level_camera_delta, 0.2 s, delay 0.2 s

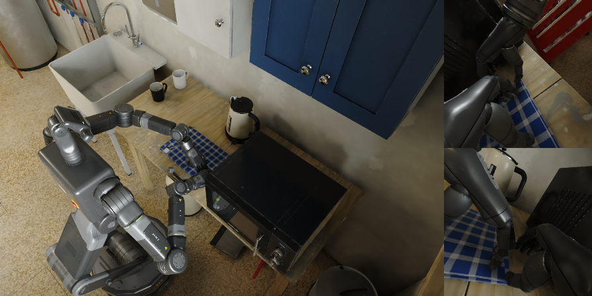R -77 1373 854, 26 89 38, 79 -43 44, 44, tips 15 18 124, 21 77 125, 4 77 125, -13 78 122, -27 79 109. L -142 1379 911, 0 100 0, -69 0 72, 76, tips 15 -2 124, 21 -92 126, 4 -93 125, -13 -93 122, -28 -94 107. Camera 2261, 0 80 61, 100 0 0

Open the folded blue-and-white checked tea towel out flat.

R500504500500500500503t499497501i500500500m500500500r500500500 L500506500t500499500i500500500m500501500r500500500l500501500
